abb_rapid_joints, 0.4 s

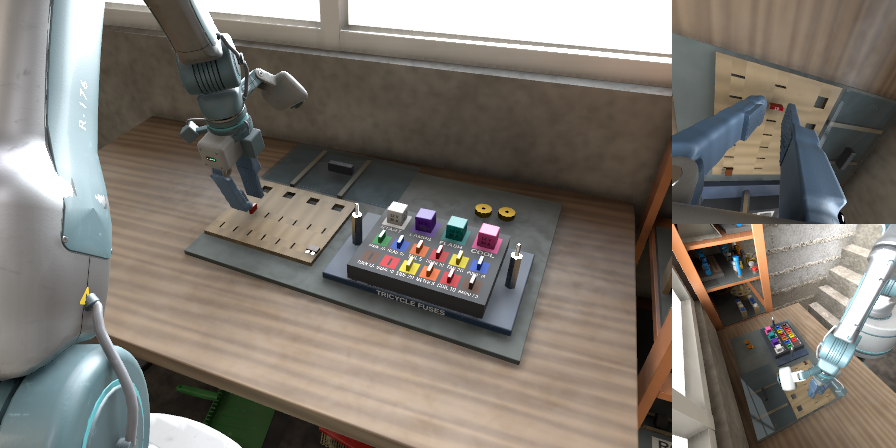R joints -25 39 101 -10 30 124, 586 235 54, 20 0 -98, 98 -1 20, 23. Torso joints 144. Base. Camera -29 -254 559, 71 37 -60, 44 -90 -4
MoveAbsJ [-24.9,38.9,101.2,-10.1,29.9,123.9], vmax, fine, tool0;
g_MoveTo 23.2;
Set_torso [144.2];
Set_base [0.0,0.0,0.0];

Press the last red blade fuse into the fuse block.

MoveAbsJ [-24.6,40.8,100.6,-9.4,28.8,123.1], vmax, fine, tool0;
Set_base [0.1,-0.2,0.0];
